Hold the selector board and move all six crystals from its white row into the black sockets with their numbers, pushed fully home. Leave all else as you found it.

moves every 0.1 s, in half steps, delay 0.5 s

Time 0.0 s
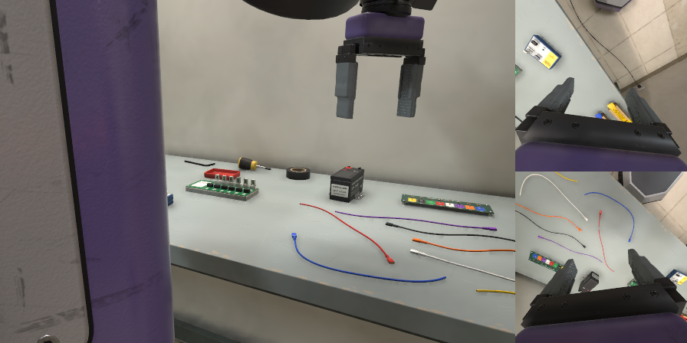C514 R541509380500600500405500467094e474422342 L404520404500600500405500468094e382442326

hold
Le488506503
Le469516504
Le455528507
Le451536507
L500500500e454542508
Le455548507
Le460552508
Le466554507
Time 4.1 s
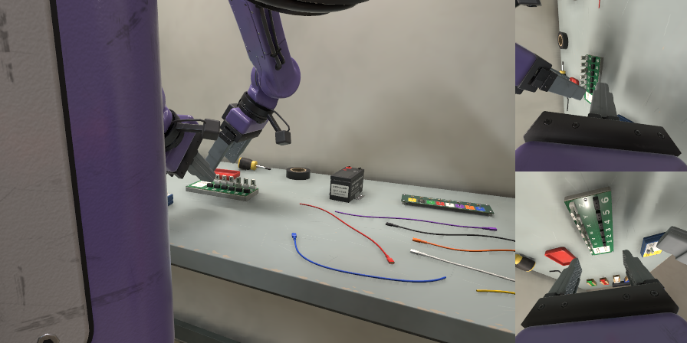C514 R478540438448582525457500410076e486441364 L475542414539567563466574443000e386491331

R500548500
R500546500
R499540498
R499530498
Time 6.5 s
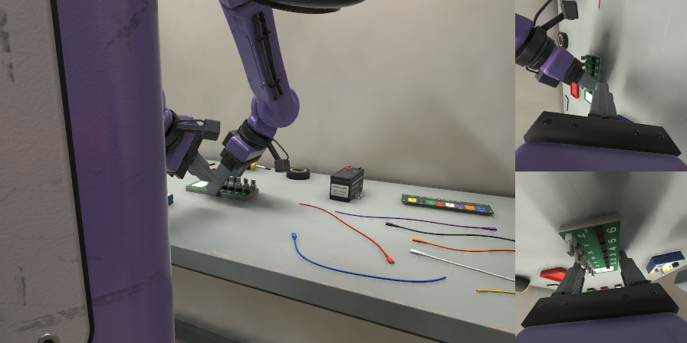C514 R478554438448582525457500410061e488450368 L476542414539567563465574443000e386491331

R514498475500476500500
R518498469498470501500
R520500464498464501500
R521500461500460500500
R521498461500458500500
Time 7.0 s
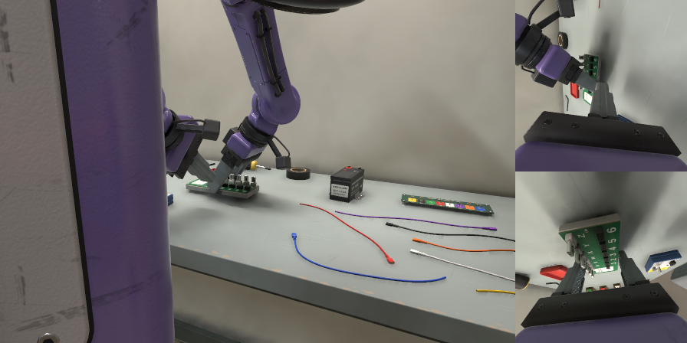C514 R479552437447582523461500408061e488449367 L475542414539567563466574443000e386491331

R521498461500458500500
R523498461500460500500
R523500461500460500500 L500500500
R522498463500464500500 L501504502
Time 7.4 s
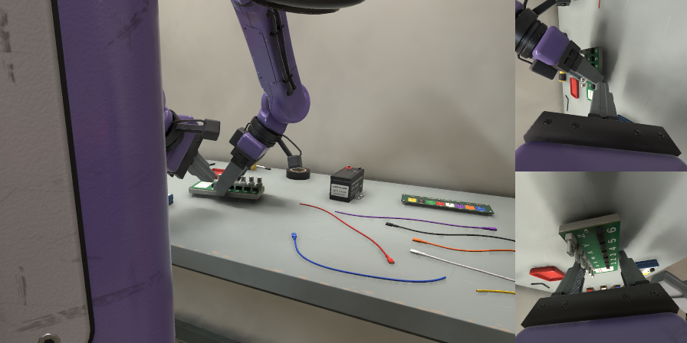C514 R482552431444582511481500402061e492449368 L476542414539567563465574443000e386491331

R519500467500466500500 L501508504501500502500
R516500474498474501500e516502502 L505518507
R511500480498480501500e513502501 L506528510
R506506489e512504502 L506536510
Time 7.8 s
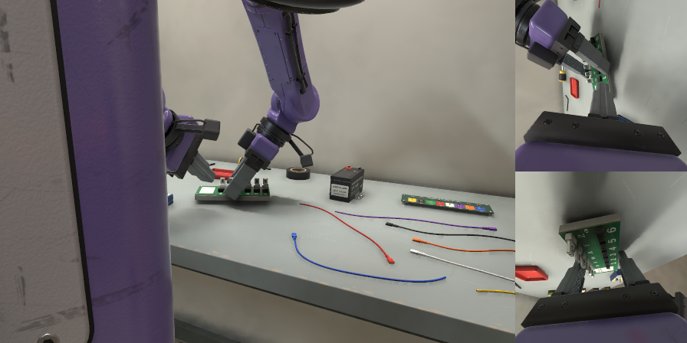C514 R486552424443582495509500400061e496449369 L476542414539567563465574443000e386491331

R502510495500494500500 L504536509
R499510498 L502532506
R500506500500500500515 L499528503
L500524500
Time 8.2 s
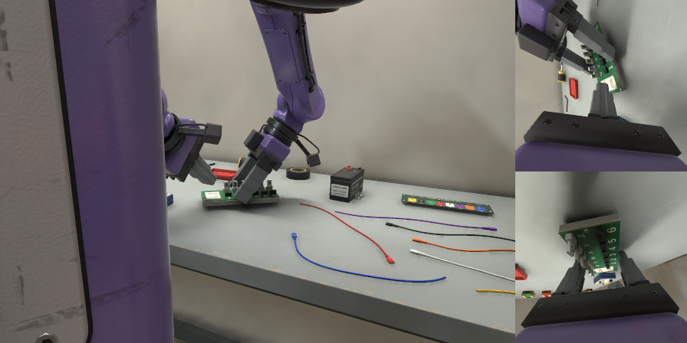C514 R489552420444582486523500403061e499450369 L476545415538567563465574443000e389492331

L499524498
R500498500 L501526497
L499536498
hold
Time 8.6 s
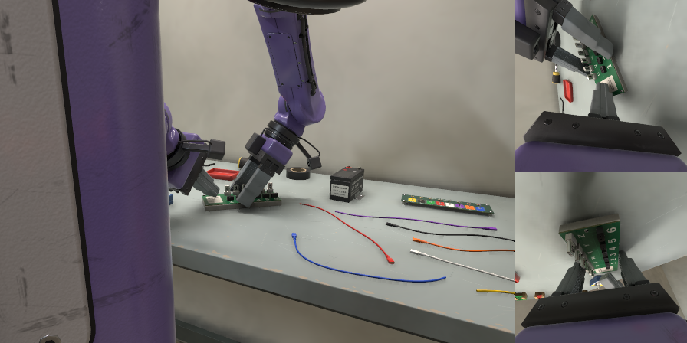C514 R489554419444582485526500403076e499451370 L477551417538567563465574443000e392495330

hold
hold
R500504506
hold
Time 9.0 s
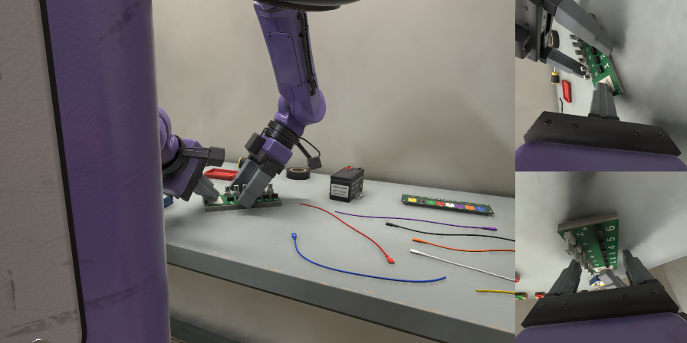C514 R489553418444582485525500403076e499451370 L477552417539565565466576444000e393496330

hold
hold
hold
R502506510
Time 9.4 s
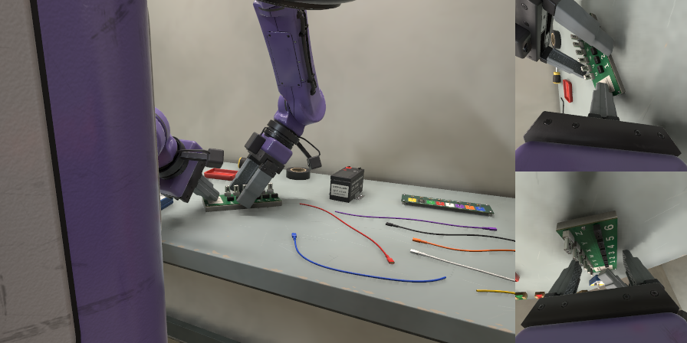C514 R489553418444582485525500403076e499451370 L477552417540564566466577445000e392496330

R503508512
hold
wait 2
R502480506
R502456506
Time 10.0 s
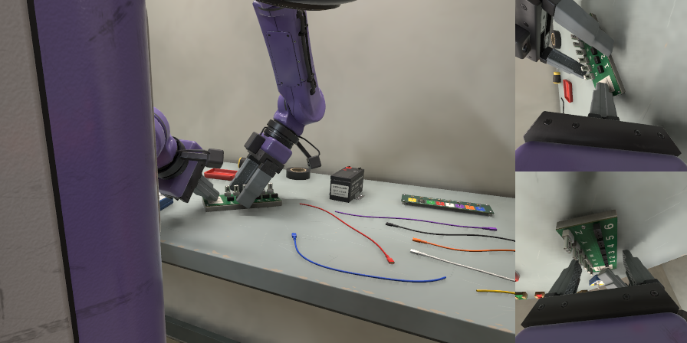C514 R489553419444582485525500403076e499452370 L477552417540564566466577445000e392496330

R504438509e484460483
R507440512499500498492e479468485
R513452521e484484493
R518466527498498501460
